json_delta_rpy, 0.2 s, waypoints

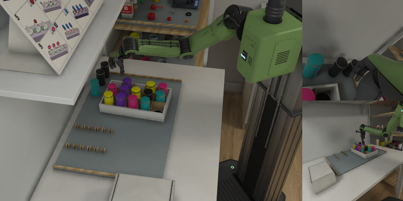R 499 -504 141, -3 -3 -100, 27 -96 2, 59, tips 15 10 125, 24 84 126, 6 84 126, -10 40 66. Base. Camera 940 984 1293, -29 -69 -66, -92 38 0

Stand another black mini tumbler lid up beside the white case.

{"arm": {"position": {"x": 22.0, "y": -22.7, "z": -5.4}, "rotation": {"roll": 0.8, "pitch": -1.7, "yaw": -0.6}, "thumb": {"thumb_x": 0.0, "thumb_y": -0.1, "thumb_z": 0.0}, "index": {"index_x": 0.0, "index_y": 0.2, "index_z": 0.0}, "middle": {"middle_x": 0.0, "middle_y": 0.1, "middle_z": 0.0}, "ring": {"ring_x": 0.0, "ring_y": -0.3, "ring_z": -0.5}}}
